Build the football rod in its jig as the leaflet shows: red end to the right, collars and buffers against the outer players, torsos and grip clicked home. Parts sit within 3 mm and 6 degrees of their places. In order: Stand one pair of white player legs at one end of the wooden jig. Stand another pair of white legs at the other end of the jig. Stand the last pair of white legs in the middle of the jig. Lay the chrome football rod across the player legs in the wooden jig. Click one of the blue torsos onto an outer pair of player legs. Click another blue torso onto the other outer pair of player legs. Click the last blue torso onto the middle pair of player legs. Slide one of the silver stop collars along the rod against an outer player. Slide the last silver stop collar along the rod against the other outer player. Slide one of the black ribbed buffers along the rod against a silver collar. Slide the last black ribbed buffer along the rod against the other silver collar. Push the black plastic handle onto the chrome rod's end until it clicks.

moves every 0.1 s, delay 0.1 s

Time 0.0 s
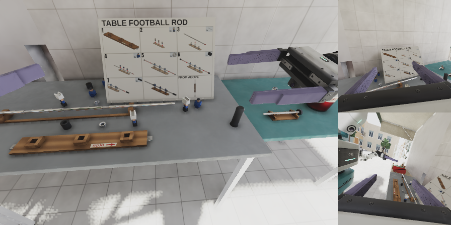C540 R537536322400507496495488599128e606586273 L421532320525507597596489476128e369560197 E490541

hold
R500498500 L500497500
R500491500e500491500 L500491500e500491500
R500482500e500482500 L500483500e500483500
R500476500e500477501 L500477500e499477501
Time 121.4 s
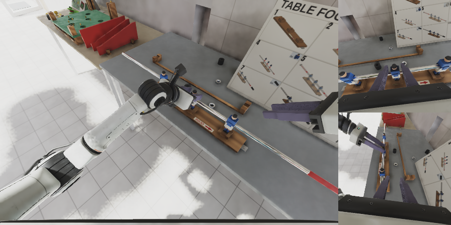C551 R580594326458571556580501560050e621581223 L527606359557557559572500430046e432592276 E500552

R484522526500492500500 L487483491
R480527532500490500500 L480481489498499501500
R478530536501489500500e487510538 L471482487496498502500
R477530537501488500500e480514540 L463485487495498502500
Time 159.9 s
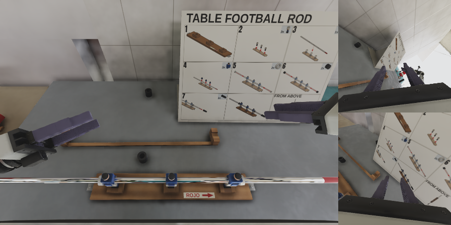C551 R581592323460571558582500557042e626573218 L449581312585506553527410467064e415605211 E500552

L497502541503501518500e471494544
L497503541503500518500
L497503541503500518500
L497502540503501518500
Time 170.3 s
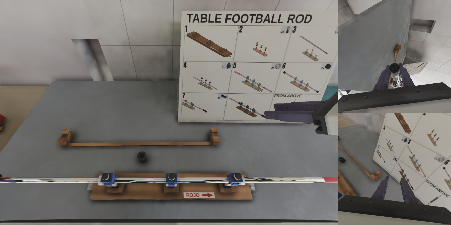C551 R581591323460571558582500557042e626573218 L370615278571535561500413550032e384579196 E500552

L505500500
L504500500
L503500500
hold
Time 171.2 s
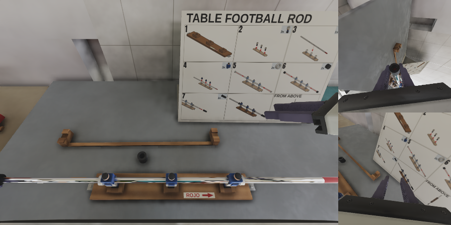C551 R581591323460571558582500557042e626573218 L375615278571535561500413550032e388580192 E500552

L538500500
L545500500
L547500500e529509481
L547500499
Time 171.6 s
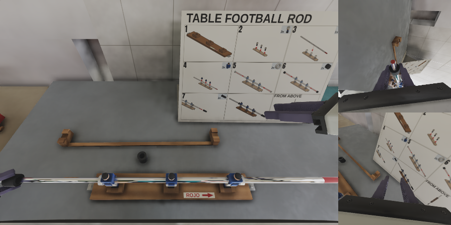C551 R581592323460571558582500557042e626573218 L392615278571536561500413550032e399583183 E500552

L547500499
L548500500
L548500500
L547500500
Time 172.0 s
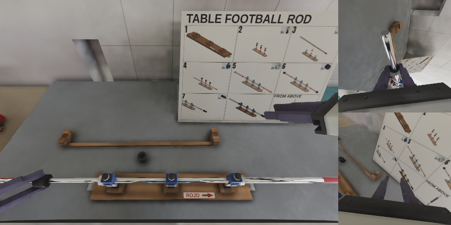C551 R581592323460571558582500557042e626573218 L413616278571535561500413550032e411585175 E500552

L547500499
L546500499e527502490
L543500500
L535500500
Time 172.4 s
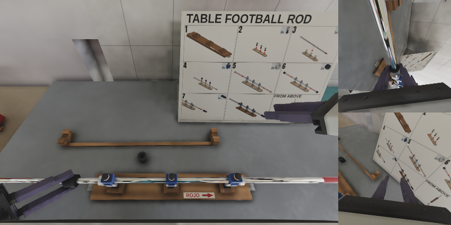C551 R581592323460571558582500557042e626573218 L434615278571535561500413550032e423585170 E500552

L526500499
L517500499
L511500500
L506500500
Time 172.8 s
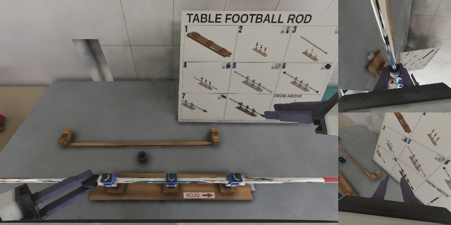C551 R581592323460571558582500557042e626573218 L445615278571535561500413550032e427584168 E500552

L503500500
L502500500
hold
hold
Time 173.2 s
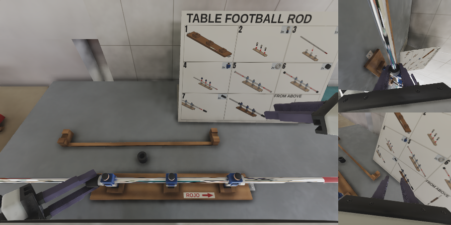C551 R581592323460571558582500557042e626573218 L446615278571535561500413550032e428584168 E500552

hold
L499500500500500500516
hold
L500500500
hold
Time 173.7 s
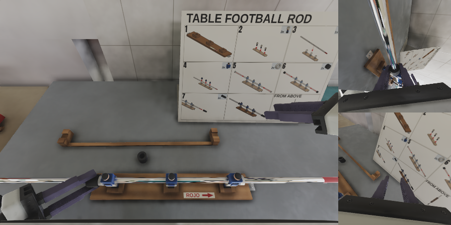C551 R581592323460571558582500557042e626573218 L446615278571535561500413550042e428584168 E500552

hold
hold
L499499498
L498498495
L496495490
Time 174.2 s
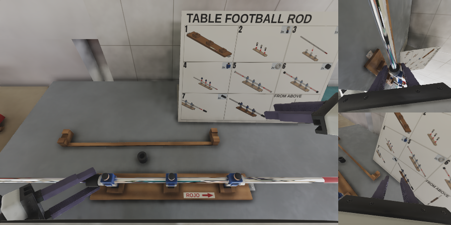C551 R581592323460571558582500557042e626573218 L446615278571535561500413550048e428584167 E500552

L493491485
L490487483501501501500e506491492
L487485483502502502500e509497496
L485483488504504504500e506506504
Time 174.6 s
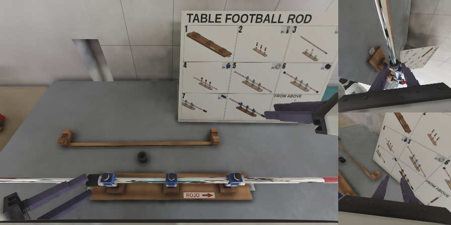C551 R581592323460571558582500557042e626573218 L442610271571535561501413549048e431580164 E500552

L482482497507506506500e497514512
L479481505509508508500e481514515
L477480510510509510500e468510517
L477480513511510511500
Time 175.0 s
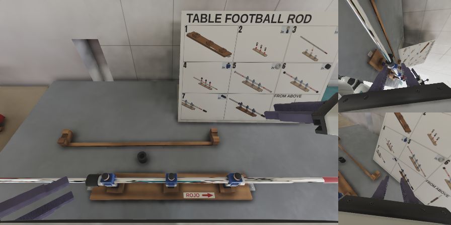C551 R581592323459571558582500557042e626573218 L433602270573537558516409538048e424585170 E500552

L477480514511510511500
L477481514511509511500
L479483515511509511500
L482485516511509512500e468497519
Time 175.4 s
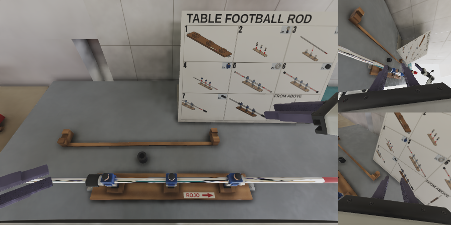C551 R581592323460571558582500557042e626573218 L423594276574540553536409519048e407587179 E500552

L485489517511509512500e471495517
L489492518511508512500
L492494519511507513500
L493495519511507513500
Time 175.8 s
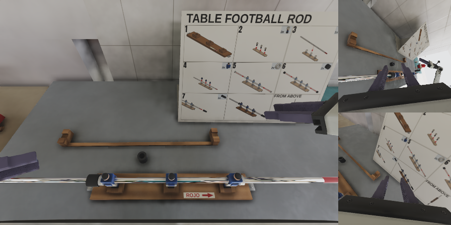C551 R581592323460571558582500557042e626573218 L417589284573546550554416498048e396585188 E500552

L493495519511507513500
L492495519511507513500
L492494520510507514500
L492494521510506514500
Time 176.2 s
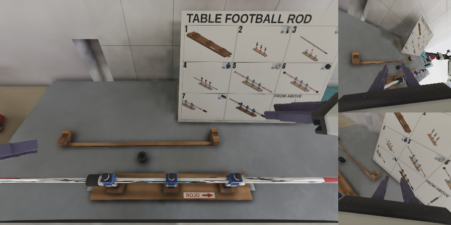C551 R581592323460571558582500557042e626573218 L414587293569552550569431478048e389584196 E500552

L493494521510506514500
L496496521509506515500
L500500522509505516500
L504504524509505515500
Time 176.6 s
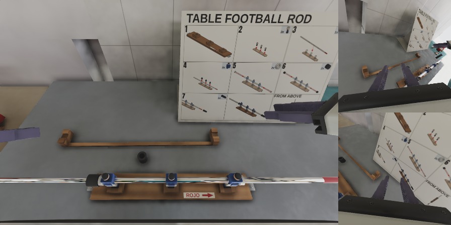C551 R581592323460571558582500557042e626573218 L411585302561560552579452462048e382580204 E500552

L507507524508506515500
L508509525508506516500
L510509525508505516500
L510509524508505515500
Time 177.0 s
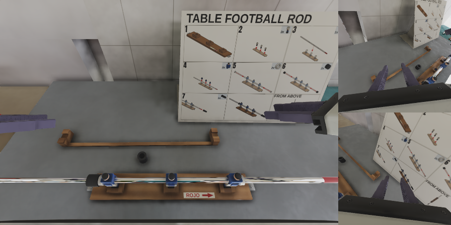C551 R581592323460571558582500557042e626573218 L414588313550567554584478450048e377576211 E500552

L508507521507504513500
L506506516505503510500
L504504510503502507500
L502502506502501504500
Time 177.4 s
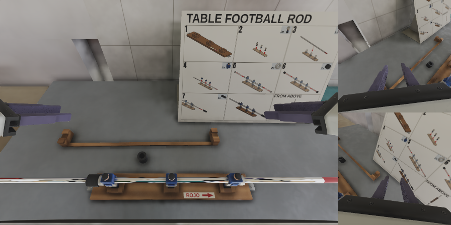C551 R581592323460571558582500557042e626573218 L418591322541571557582498443048e373572216 E500552

hold
hold
hold
B496500500
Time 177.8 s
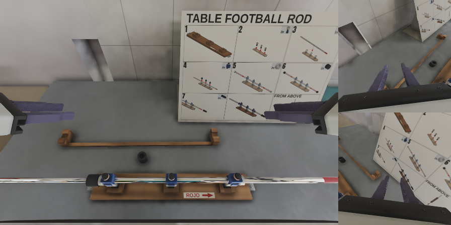C551 R581592323460571558582500557042e626573218 L418591323540571558582500443048e373572216 E500552

B484500500
B468500500
B456500500
B451500500
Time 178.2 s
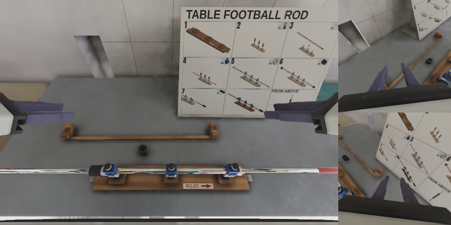C552 R581592323459571558582500558042e626573218 L418592323540571558582500443048e373572216 E500552

B454500500
B463500500
B479500500
hold
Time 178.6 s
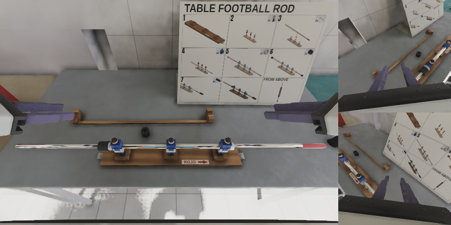C551 R581591323460571558582500557042e626574219 L418591323540571558582501443048e373572217 E500552

hold
hold
hold
hold
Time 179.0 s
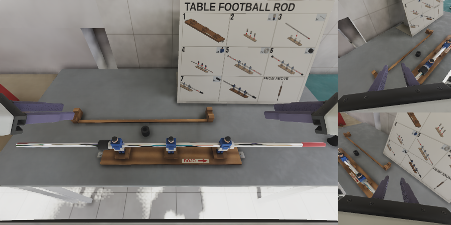C551 R581592323460571558582500557042e626573218 L418591323540571558582500443048e373572216 E500552

hold
R494502501500498500522
R486504501500495500500
R475507502500492500500
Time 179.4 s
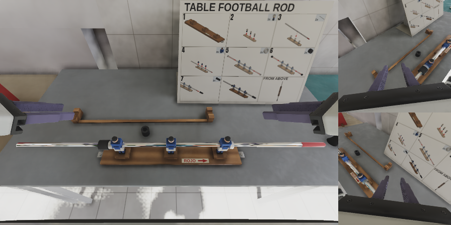C551 R578593323457571556580500560052e627573219 L418591323540571558582500443048e373572216 E500552

R465510503500489500500
R457513503500485500500
R451515504500483500500e498504530
R448516504500483501500e490514534
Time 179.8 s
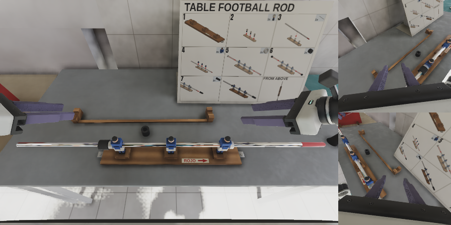C551 R560598325447572546565500576064e628572230 L418591323540571558582500443048e373572216 E500552

R448516504500482501500e483521536
R448515503501482501500e477523536
R448515503501482501500e473522536
R449515503500482500500e470520536
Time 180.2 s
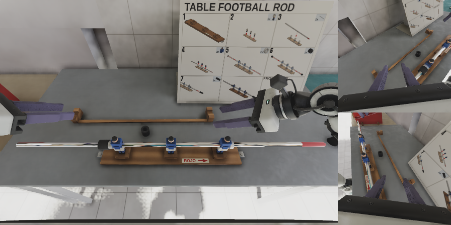C551 R537605326436571530542500591064e618581246 L418591323540571558582500443048e373572216 E500552

R449515503500483500500
R449516503500483500500
R450516503500483500500
R451515503500483500500
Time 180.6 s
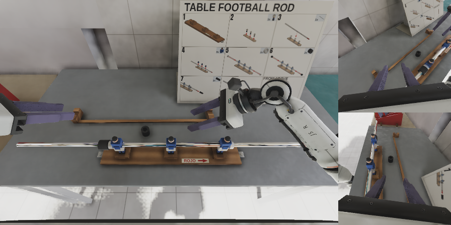C551 R514613328431571511516500599064e603587262 L418592323540571558582500443048e373572216 E500552

R451515503501483500500
R451515503501483500500
R452515503500484501500
R457514502500485500500e457498523
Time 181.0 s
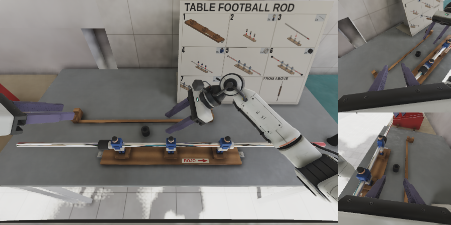C551 R492620329430571492489500599064e584588276 L418592323540571558582500443048e373572216 E500552

R464512502500487500500
R474508502501492500500
R484505501501495500500
R493502500
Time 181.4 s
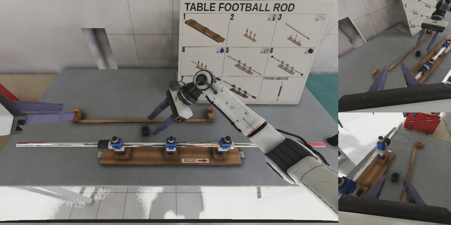C551 R480623329432571482474500597064e571585282 L418591323540571558582500443048e373572216 E500552

hold
hold
hold
hold
hold
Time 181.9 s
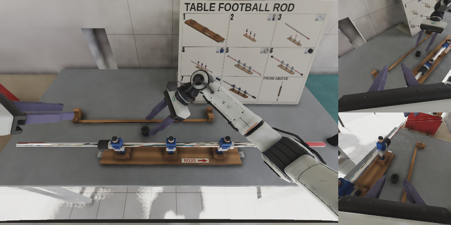C551 R480624329432571482474500597064e571585282 L418591323540571558582500443048e373572216 E500552

R500500501
hold
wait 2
R497503500
R493508499
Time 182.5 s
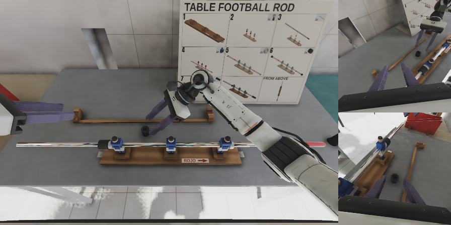C551 R479624330432571482474500597064e570585282 L418591323540571558582500443048e373572216 E500552

R490512498
R488515499
R489515499
R491513498
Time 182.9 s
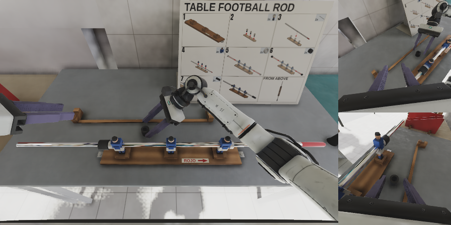C551 R474630329432571482474500597064e567586282 L418591323540571558582500443048e373572216 E500552

R494509498500500500500
R496506499
hold
hold
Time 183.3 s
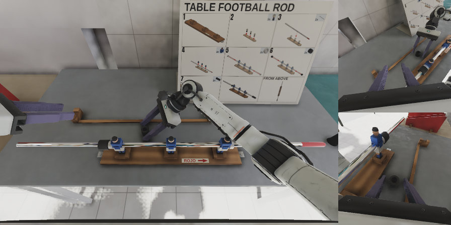C551 R472633328432571482474500597064e565587281 L418591323540571558582500443048e373572216 E500552

R500500500500500500460
R500500500500500500460
R500500500500500500460
hold
R501500500500500500460
R501500500500500500490
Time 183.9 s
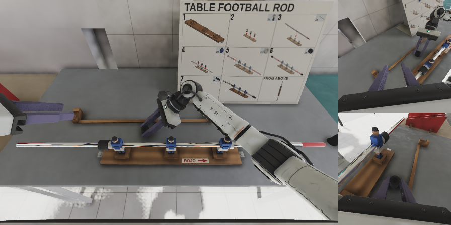C551 R472633328432571481474500597033e565587281 L418591323540571558582500443048e373572216 E500552

R500499500500500500490
R500496500500500500490
R500491500
R503481499499501500500
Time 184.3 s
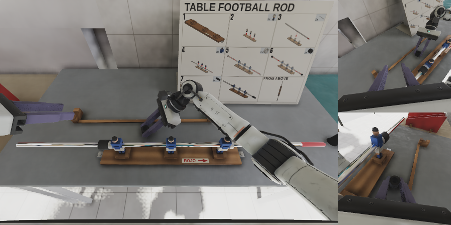C551 R473632328432571482474500597033e565587282 L418591323540571558582500443048e373572216 E500552

R506472499497502500500
R509463498496504500500
R513456497495505501500e513495502
R516452496493506501500
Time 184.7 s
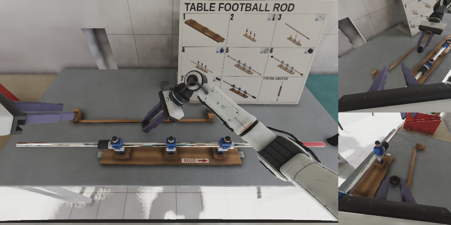C551 R476618328431570482479504598033e571584283 L418591323540571558582500443048e373572216 E500552

R518453496492507501500
R521460496492508502500
R525467495491510502500
R530478495490511503500
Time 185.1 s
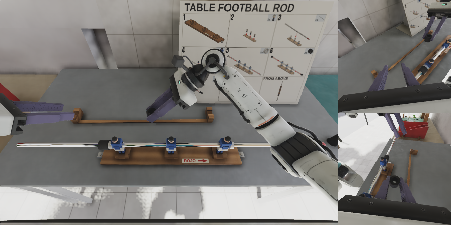C551 R485599326427567483491515598033e580582283 L418592323540571558582500443048e373572216 E500552

R533487495489511504500
R535493494488512505500
R536495494488513504500e526510475
R537496495488513504500
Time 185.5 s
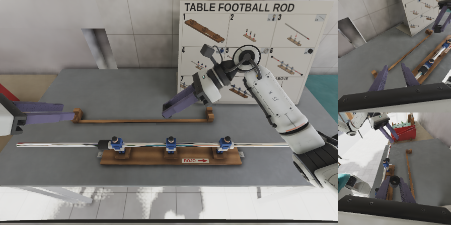C551 R500593323421560487508531595033e592585274 L418592323540571558582500443048e373572216 E500552

R537497495489513504500
R537498495489513504500
R537497495488513505500
R538497495488513505500
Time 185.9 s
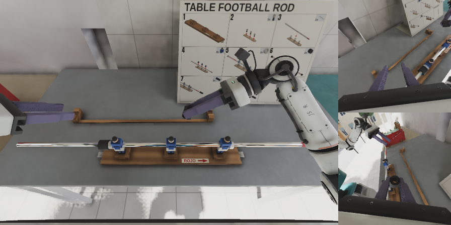C551 R517592321415553495525548584033e604587261 L418592323540571558582500443048e373572216 E500552

R538497495489513504500
R538497496489513504500e520498470
R537497495488513504500e517497470
R537498495488513504500e517495470
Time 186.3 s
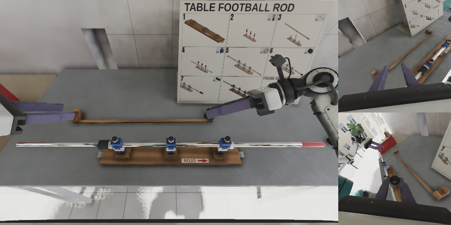C551 R534590319412546504537564567033e614585247 L418592323540571558582500443048e373572216 E500552

R538498496489513504500e516493470
R540498496489513505500e514493471
R541499495489513505500e512493471
R541501495488513505500
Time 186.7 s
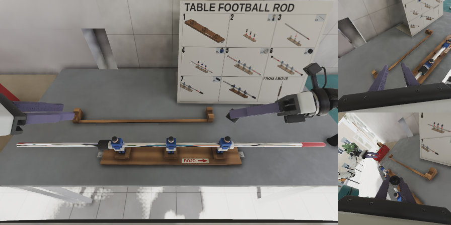C551 R552589317410542515544577546033e620582234 L418592323540571558582500443048e373572216 E500552

R542502495488513506500
R543502495489513506500
R544502495489512506500
R543502495489512506500
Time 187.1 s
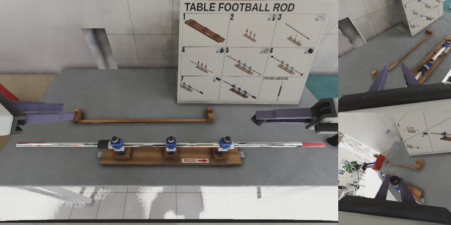C551 R571590315411537527543587522033e623579223 L418591323540571558582500443048e373572216 E500552

R543502495489513506500
R544503495489513506500
R544503495489513507500
R544503496488513507500e501496492
